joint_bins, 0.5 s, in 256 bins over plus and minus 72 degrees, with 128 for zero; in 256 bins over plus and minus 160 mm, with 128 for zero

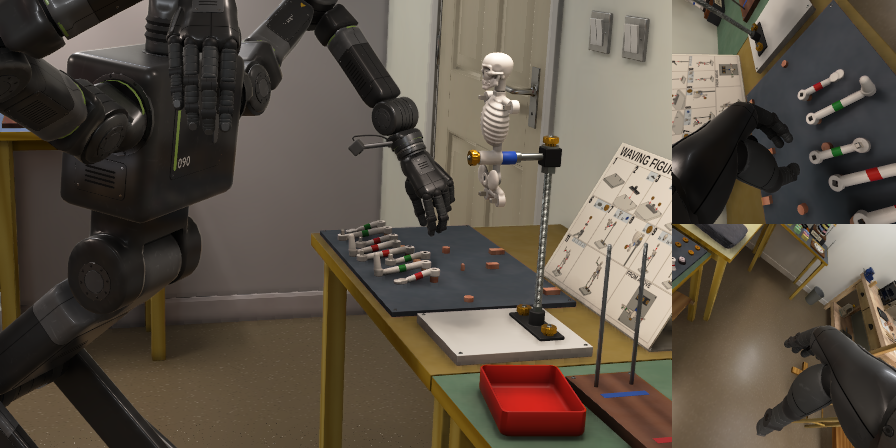R joints 157 67 -114 101 -102 115 -103, 406 -458 428, 0 0 -100, 50 -86 0, 96, tips 15 -12 123, 21 106 124, 4 106 125, -13 107 122, -28 104 102. L joints 12 119 -44 124 93 -12 -22, 339 453 85, 8 29 -95, -78 62 12, 28, tips 15 -26 124, 23 -68 126, 6 -69 125, -10 -40 66, -22 -39 60. Torso joints 226. Base. Camera 1025 -1500 617, -40 88 -25, 91 42 3

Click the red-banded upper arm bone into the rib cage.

128 128 128 128 128 128 128 255 128 128 128 128 128 128 128 128 128 128 128 128 128 128 128 188 128 68 110 200 102 45 74 128 128 128 128 128 128 128 128 128 128 128 128 128 128 128 128 128 128 128
